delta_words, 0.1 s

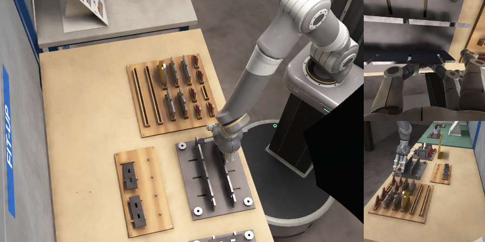R 192 1433 771, 2 99 14, -22 -13 97, 0, tips 0 -12 174, 30 95 176, 0 10 177, -30 95 176. Base. Camera 1477, 2 85 53, 100 -3 0

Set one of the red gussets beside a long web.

R down 1 tipaway 0t500502499i500500500m500496499r500500500 B500500500
